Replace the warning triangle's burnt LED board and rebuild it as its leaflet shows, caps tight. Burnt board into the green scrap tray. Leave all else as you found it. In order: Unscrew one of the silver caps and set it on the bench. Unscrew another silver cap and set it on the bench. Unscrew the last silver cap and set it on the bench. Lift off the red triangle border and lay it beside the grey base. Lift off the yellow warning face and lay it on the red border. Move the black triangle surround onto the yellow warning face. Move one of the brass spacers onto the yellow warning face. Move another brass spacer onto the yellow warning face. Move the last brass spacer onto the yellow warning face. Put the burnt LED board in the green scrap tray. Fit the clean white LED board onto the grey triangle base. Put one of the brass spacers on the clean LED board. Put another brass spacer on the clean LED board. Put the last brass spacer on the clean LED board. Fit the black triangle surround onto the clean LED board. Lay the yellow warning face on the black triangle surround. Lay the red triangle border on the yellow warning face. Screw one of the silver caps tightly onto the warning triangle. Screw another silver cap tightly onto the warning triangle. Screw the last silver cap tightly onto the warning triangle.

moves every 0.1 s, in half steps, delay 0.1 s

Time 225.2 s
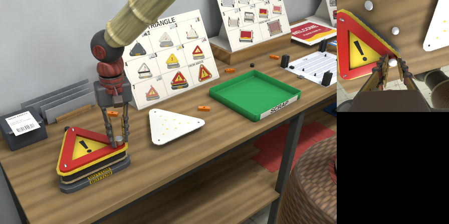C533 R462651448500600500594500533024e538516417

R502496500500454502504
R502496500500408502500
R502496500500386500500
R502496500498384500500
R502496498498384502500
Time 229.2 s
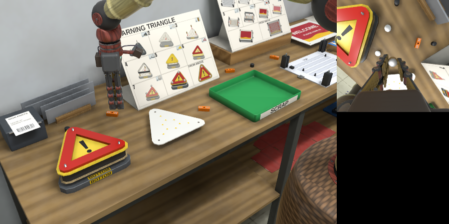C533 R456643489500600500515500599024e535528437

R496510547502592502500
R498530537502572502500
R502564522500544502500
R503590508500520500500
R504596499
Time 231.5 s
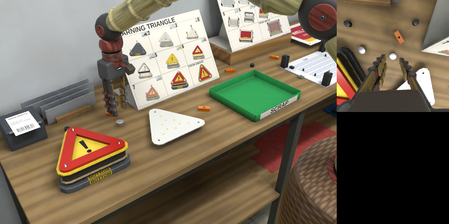C533 R455651497500600500565500576038e533534441

R486460440500488500500
R479484414500484498500
R475492401500480498500
R472496395498478500500
R476498396498478500500
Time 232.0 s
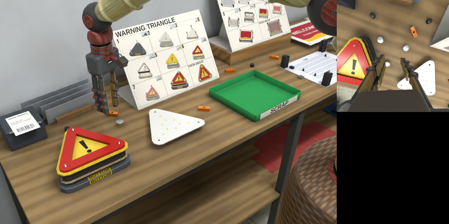C533 R449644477500600501553499584044e531527430

R481496410498482500500
R483496426500486500500
R487498449500490500500
R495502470498494500500
R502504487
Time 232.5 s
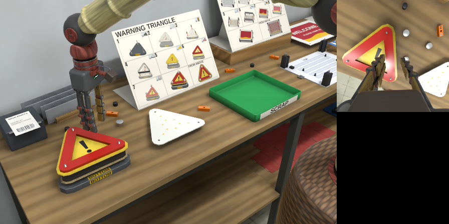C533 R443644459500600501542499591044e529525422

hold
hold
hold
R502512500
R502528500
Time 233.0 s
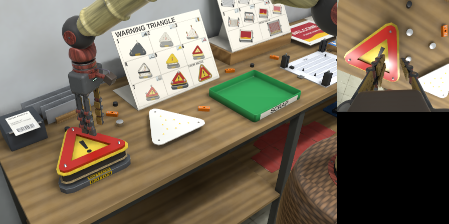C533 R443645457500600500541500591044e529526421

R502538500
R502532500500500502471
R504520499
R504504499
hold
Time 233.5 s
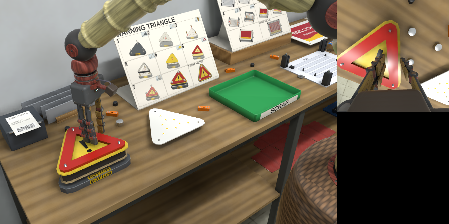C533 R443654457500600500541500591044e527530422

hold
hold
hold
hold
hold
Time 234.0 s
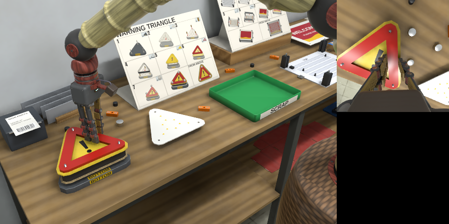C533 R443653457500600500541500591029e527530422

hold
R504488499
R504476499
R502466500
R502464500
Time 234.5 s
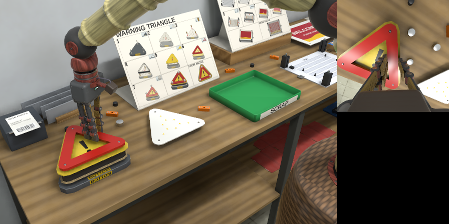C533 R443651457500600500541500591029e527529422

R504476499
hold
R504496499
hold
R504492499
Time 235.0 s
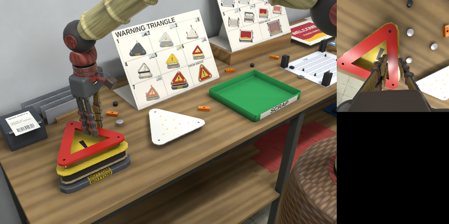C533 R443648457500600500541500591029e528527421

R507488503498504500500
R510484510498512500500
R519486527500530500500
R529490542500548500500
R543496560500566500500
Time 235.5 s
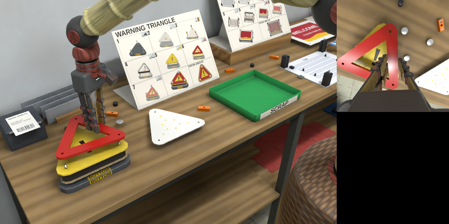C533 R446646462500600500559500581029e531525424

R551496571500578500500
R552496576500584500500
R549494573500580500500
R543502560500566500500
R532514543500550500500
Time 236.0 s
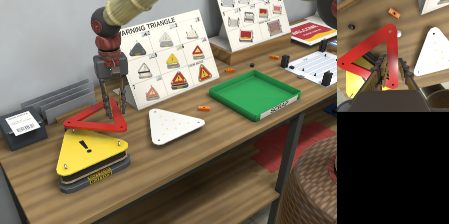C533 R457646479499600499596501529029e536524431

R520540523502530500500
R510564510502514500500
R504574501
R504564499
R504542499
